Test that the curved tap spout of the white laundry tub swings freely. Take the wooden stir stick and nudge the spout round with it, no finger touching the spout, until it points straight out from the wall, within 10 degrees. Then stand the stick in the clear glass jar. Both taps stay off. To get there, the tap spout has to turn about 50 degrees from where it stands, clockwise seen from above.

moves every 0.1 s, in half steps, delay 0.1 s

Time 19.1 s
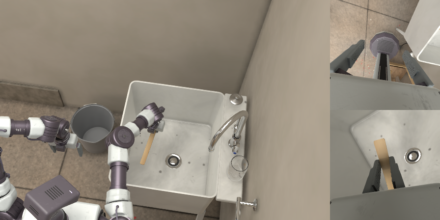C560 R502958488506598521595500470023e465865426 L407901429500600500599500485104e354800405

R542390490507500499500
R541392485509500498500
R542390481507500496500
R541390477509502495500
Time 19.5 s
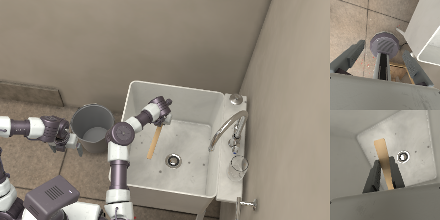C560 R511936486507596526595501470023e466852424 L407901429500600500599500485104e354800405

R543392473510502496500
R540394470512502495500e504430475
R540392467512502495500e506428471
R539394463513502494500e500434470
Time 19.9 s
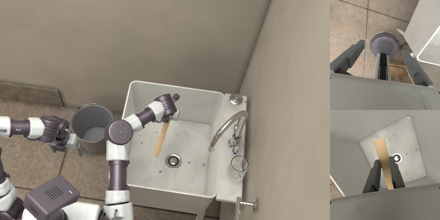C560 R519915482511594532595500469023e466839420 L407901429500600500599500485104e354800405

R542394460515502492500e502434466
R539396457515502492500e502430460
R541396453515504492500e502436460
R541398450516504491500e501444462
